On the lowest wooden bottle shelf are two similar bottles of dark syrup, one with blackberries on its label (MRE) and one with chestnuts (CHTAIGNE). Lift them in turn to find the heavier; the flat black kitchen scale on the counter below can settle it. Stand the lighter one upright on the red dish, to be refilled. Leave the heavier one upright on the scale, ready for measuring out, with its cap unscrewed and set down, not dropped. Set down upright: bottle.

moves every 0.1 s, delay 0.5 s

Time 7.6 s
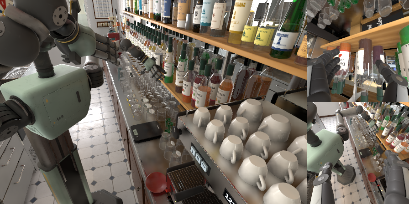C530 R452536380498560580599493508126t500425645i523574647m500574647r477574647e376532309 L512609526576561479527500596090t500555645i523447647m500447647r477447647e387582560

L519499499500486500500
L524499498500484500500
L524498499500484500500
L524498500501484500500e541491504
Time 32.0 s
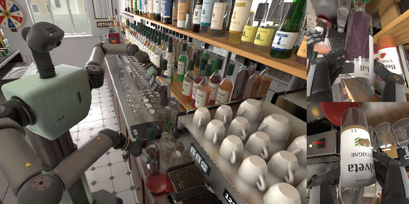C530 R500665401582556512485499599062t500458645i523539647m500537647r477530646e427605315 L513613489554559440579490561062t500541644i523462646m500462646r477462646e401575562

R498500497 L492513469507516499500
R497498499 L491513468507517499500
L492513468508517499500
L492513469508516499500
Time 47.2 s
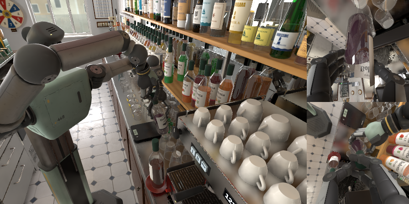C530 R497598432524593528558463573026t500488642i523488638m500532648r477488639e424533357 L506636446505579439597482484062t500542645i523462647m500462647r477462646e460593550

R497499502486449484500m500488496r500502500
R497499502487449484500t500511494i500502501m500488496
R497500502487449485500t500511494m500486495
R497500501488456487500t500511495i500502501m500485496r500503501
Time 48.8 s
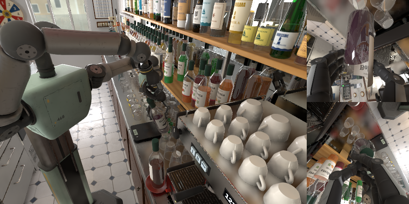C530 R500596432524593528405515528000t500500641i523494642m500512646r477494642e413521368 L505637446506580441596480481062t500541644i523461647m500461647r477461647e461593549

R492484493507520505500t500468501i500535502m500523501r500535501
R488487491512539510500t500472500i500526500m500523500r500528500 L498496500
R486488489515548514500t500482499i500519499r500519499
R486489490517549515500e502506477
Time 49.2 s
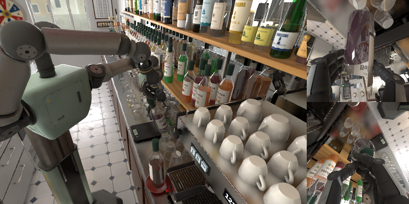C530 R500596432523593528405515528000t500494643i523499644m500511647r477502646e413521367 L506637446506580440596480481062t500541644i523461647m500461647r477461647e461593549

R489494492517548515500e504508478
R490500494516547516500e508511480
R490502495517547517500i500501500e511514480
R491503496517547517500e511515480
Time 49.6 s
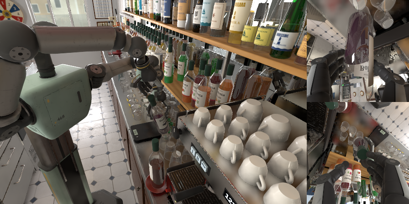C530 R497590430525592530423500563051t500465645i523532647m500534647r477533647e411521362 L506637446505580440596480482062t500541644i523461647m500461647r477461647e461593549

R493501497516547517500e511514487
R496499498515547518500e512513494
R497499499515547519500e513513498
R498499500515547519500
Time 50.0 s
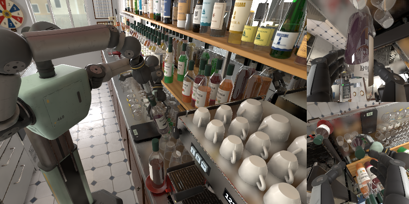C530 R494588427527590534478472593062t500459645i523538647m500539647r477539647e412524351 L506637446505580440596480482062t500541644i523461647m500461647r477461647e461593549

R497499500515546518500
R497499499514544517500e510511499
R497499499509528511500
hold
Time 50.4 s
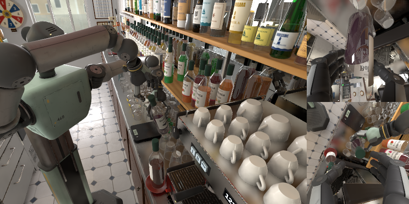C530 R492589425528589536559455567062t500459645i523538647m500539647r477539647e417530344 L506637446505580440596480482062t500541644i523461647m500461647r477461647e460593550

hold
hold
hold
R498499499
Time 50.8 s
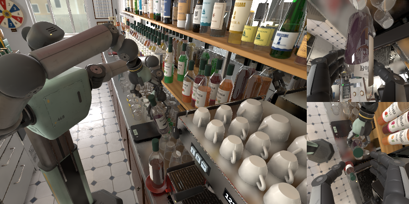C530 R492589425528589536594467512062t500459645i523539647m500539647r477539647e421535343 L506637446505580440596480482062t500541644i523461647m500461647r477461647e460593549

R499503503499501501500
R499511510498503502500
R500516514498504502500
R501516513498504502500
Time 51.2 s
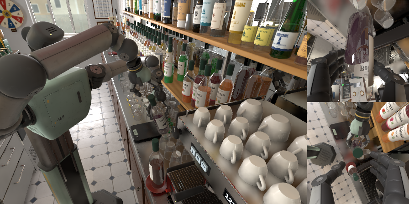C530 R492589426528589536595470503062t500459645i523539647m500539647r477539647e422536343 L506637446505580440596480482062t500541644i523461647m500461647r477461647e460593549

R501515510
R501513506
R500510503
R499506501
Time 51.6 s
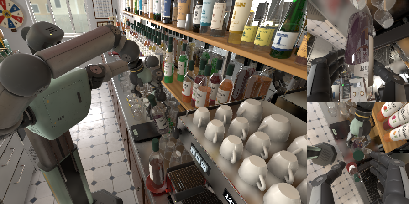C530 R492592428527591533596472501062t500459645i523539647m500539647r477539647e423536346 L506637446505580440596480482062t500541644i523461647m500461647r477461647e460593549

R498503500
hold
hold
Rt500502500i500498500m500498500r500498500
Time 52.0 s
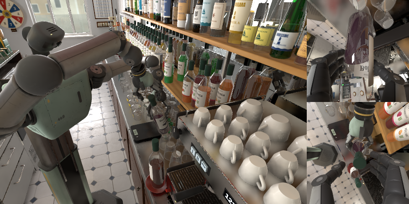C530 R494599433526591531596473498062t500459645i523539647m500539647r477539647e427538351 L506637446505580440596480482062t500541644i523461647m500461647r477461647e461593549

Rt500505500i500495500m500495500r500495500
hold
Rt500505500i500495500m500495500r500495500
Rt500505500i500495500m500495500r500495500
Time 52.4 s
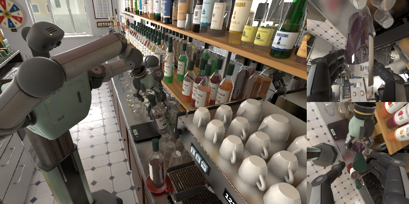C530 R494600433526591531596473498062t500459645i523539647m500539647r477539647e428540351 L506637446505580440596480482062t500541644i523461647m500461647r477461647e461593549

Rt500505500i500495500m500494500r500495500
Rt500505500i500495500m500494500r500495500
Rt500505500i500495500m500494500r500495500
Rt500505500i500495500m500494500r500495500
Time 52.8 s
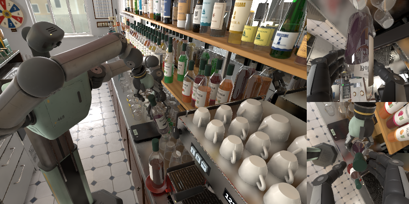C530 R494600433526591531596473498055t500463645i523535647m500535647r477535647e428540351 L506637446505580440596480482062t500541644i523461647m500461647r477461647e461593549

Rt500505500i500495500m500499500r500495500
Rt500505500i500495500r500495500
Rt500505500i500495500r500495500
Rt500505500i500495500r500495500
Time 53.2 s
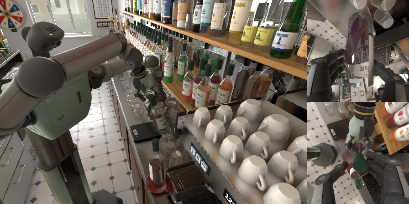C530 R494600433526591531596473498044t500468645i523529647m500529647r477530647e428540351 L506637446505580440596480482062t500541644i523461647m500461647r477461647e461593549

Rt500505500i500495500r500495500
Rt500505500i500495500r500495500
Rt500505500i500495500r500495500
Rt500505500i500495500r500495500
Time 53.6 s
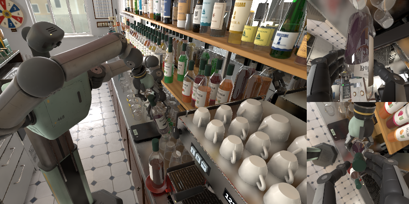C530 R494600433526591531596473498037t500473645i523523647m500528647r477524647e428540351 L506637446505580440596480482062t500541644i523461647m500461647r477461647e460593550

Rt500500499i500495500r500495500
Rt500499500i500495500r500495500
Ri500494500r500494500
Ri500494500r500494500
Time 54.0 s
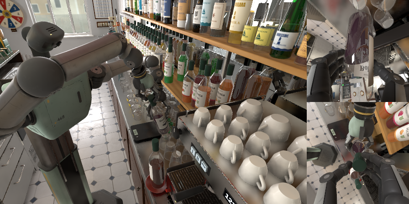C530 R494600433526591531596473498033t500478645i523518647m500528647r477518647e428540351 L506637446505580440596480482062t500541644i523461647m500461647r477461647e460593549

Ri500494500r500494500
Ri500494499r500493499
Rt500507498i500496498m500496499r500495498
Rt500519492i500491495m500489497r500490495
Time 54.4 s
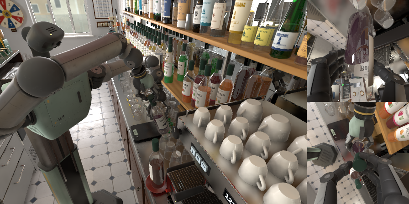C530 R494600433526591531596473498033t500479645i523512647m500529647r477513647e428540351 L506637446505580440596480482062t500541644i523461647m500461647r477461647e461593549

Rt500530485i500486492m500483495r500485492
Rt500532483i500484492m500481494r500484491
Rt500525488i500489495m500483495r500487494
Rt500519491i500496499r500493497
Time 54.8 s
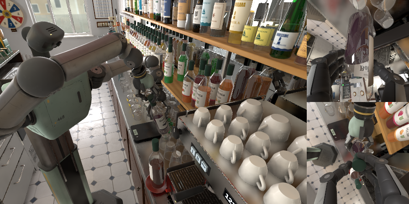C530 R494600433526591531596473498033t500478645i523507647m500528647r477509648e428540351 L506637446505580440596480482062t500541644i523461647m500461647r477461647e460593549

Rt500518492i500499500m500479494r500499500
Rr500501501
hold
hold
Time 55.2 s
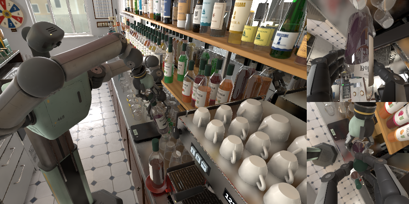C530 R494601433526591531596473498028t500484643i523500643m500529647r477502644e428540351 L506637446505580440596480482062t500541644i523461647m500461647r477462647e461593549

Rt500519491i500498499m500477493
hold
R497498499
hold
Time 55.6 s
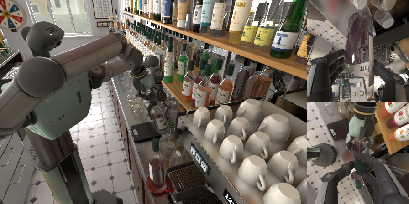C530 R494601433526591531596473498028t500484643i523500644m500529647r477500643e428540351 L506637446505580440596481482062t500541644i523461647m500461647r477462647e461593549

Ri500500501
hold
hold
R497498498498494498500
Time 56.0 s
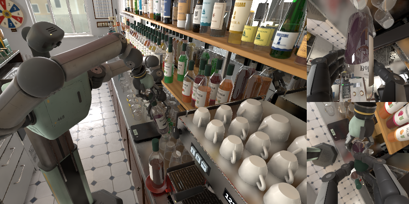C530 R494601433526591531596473498028t500485643i523499643m500530647r477500644e428540351 L506637446505580440597481482062t500541644i523461647m500462647r477462647e461593549

R497498498496488496500
R497498498494483494500t500520490i500498499m500475492e496493504
R497498498493478493500t500523488i500496498m500473491r500499500 Lt500467492m500522495r500522495
R497498498493474492500t500526486i500493496m500471490r500499500
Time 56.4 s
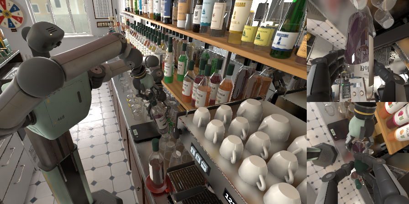C530 R494600433526591531596473498028t500485643i523499644m500530647r477500644e428540351 L506637446505580440596481482062t500541644i523461647m500462647r477462647e461593549

R498499497491469490500t500527485i500492496m500470490r500498500
R499499497488461487500i500494497m500469489e491488505
R500498497486454484500t500524487i500498500m500470490
R499497497486451484500t500519491i500503502m500473492r500500501 Lt500465491m500521495
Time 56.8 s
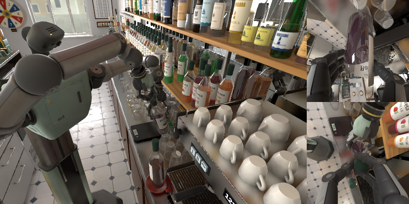C530 R494601433527591530593467518028t500485643i523501645m500530647r477499643e427538351 L506637446505580440597480483062t500541644i523461647m500461647r477462647e460593549

R499498497486450484500m500473491e490488509
R500497498485450483500i500502501
R500497499485450483500t500522489i500499500m500470490r500497498
R500497500485451483500t500521489i500501500m500471490
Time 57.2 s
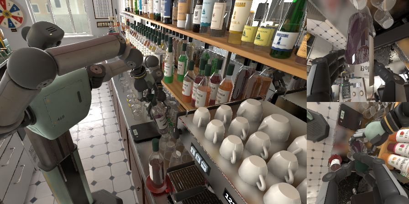C530 R495601432527592530564460565027t500486643i523497643m500530647r477500644e424534352 L506637446505580440596480482062t500542645i523462647m500462647r477462646e460593550

R500497500485450483500t500517491i500503501m500473491r500499499e491489514
R500497500485450483500r500501500
R499497501486451483500i500504502
R498497502486451483500t500521489i500502501m500471489r500498499e491491516
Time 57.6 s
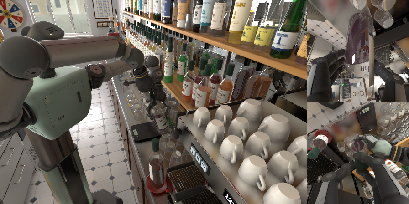C530 R496600431526591531492471595028t500486643i523498644m500531647r477501645e419528355 L506637446505580440596480482062t500542645i523462647m500462647r477462646e460593550

R498497502485451483500t500523487i500501501m500469489r500496498
R498497502485451483500t500526485i500499500m500467488r500495498
R497497502486452483500
R496498502486451483500t500522488i500503502m500470489r500499500e497497508
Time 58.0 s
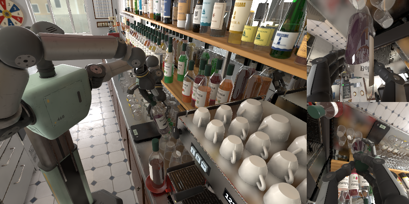C530 R497600432526592531424500564028t500486643i523498643m500531647r477501645e414524360 L506637446506579440596479482062t500542645i523462647m500462647r477462646e460593550

R496498502486450483500t500519490i500505503m500471490r500501501e501500503
R495498502486450483500t500522488i500503502m500469489r500499500e501501501
R495498501486451483500t500525486i500501501m500468488r500497499e501501500
R494498501486450483500t500526485i500499500m500467488r500495498e501501499
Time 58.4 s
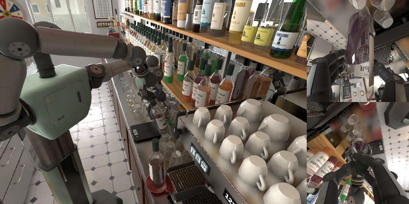C530 R497599433526592530403526503027t500486643i523497643m500531647r477500644e410520366 L506637446506580440596479482062t500542645i523462647m500462647r477462646e460593550

R494499501486450483500e500500499
R494499500487451483500t500527484m500466487r500496498e499500501
R494499499487451483500i500501500e500500499
R495500497486451483500e501501498
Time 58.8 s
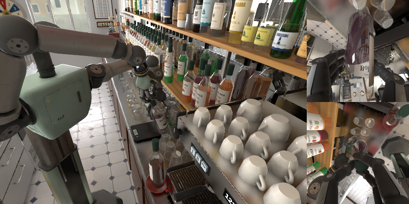C530 R496599434526592530445539426028t500486643i523498644m500531647r477501645e409519368 L506637446506580440596480482062t500542645i523462647m500462647r477462646e460593550

R495500497486451483500e502501499
R495500497486451484500e501501500
R496500497486453485500e500500502 L498496500500500499500
R496498497491471490500
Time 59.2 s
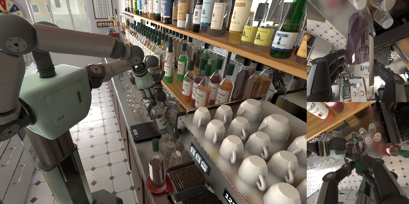C530 R495599435526592530520526406027t500486643i523497644m500531647r477500645e408518368 L506637446505580440596480482062t500542645i523462647m500462647r477462646e461593549

R496495498
R496495498t500524487i500503502m500466487r500498499
R497497499500500500500t500518491i500506503m500469489r500501501
Rt500517492m500470490
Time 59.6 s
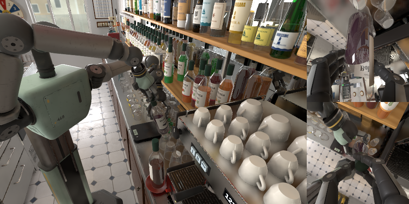C530 R494599434526591531582496444027t500487643i523497643m500531647r477500645e407518367 L506637446505580440596480482062t500542645i523462647m500462647r477462646e461593549

R498499499
hold
hold
R495493497
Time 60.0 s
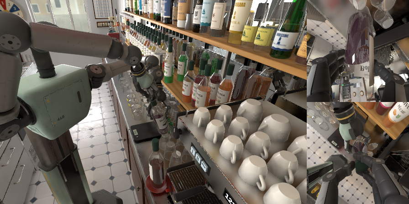C530 R493598433526591531590488458027t500487643i523498644m500531647r477501645e405517368 L506637446505580440596480482062t500542645i523462647m500462647r477462646e461593549

R493486495
R492481493 L497496500
R490482492501502501500 L496496503
R485492489503514505500i500506503m500470490 L493498515497498501500
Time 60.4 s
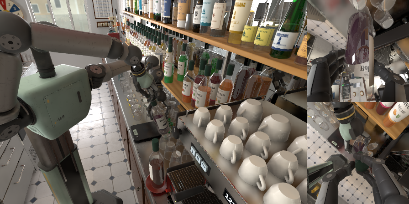C530 R494598433526592530590488459028t500487643i523498644m500532647r477502646e405517368 L506637446505580440596480482062t500542645i523462647m500462647r477462646e461593549

R479506487505528511500 L488499529494496503500
R481518491507538514500 L485499537493496504500
R487526496508544515500t500520490i500504502m500468489r500497499 L485498538493496504500
R494532497508548516500t500523488i500502501m500467487r500496498 L487500537493495505500
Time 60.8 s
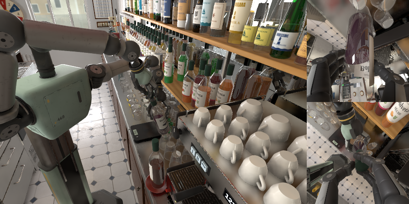C530 R492594431526592530590488458028t500487643i523498644m500532647r477502646e403515366 L506637446505580440596480482062t500542645i523462647m500462647r477462646e461593549

R498534498508548515500t500525486i500500501m500465486r500494497 L488501534493495505500
R499536499508549514500i500501500 L488503533493496504500
R498536500508550514500r500496498e527519499 L487506532493496504500
R496535500507550513500e526520501 L487511531494496504500
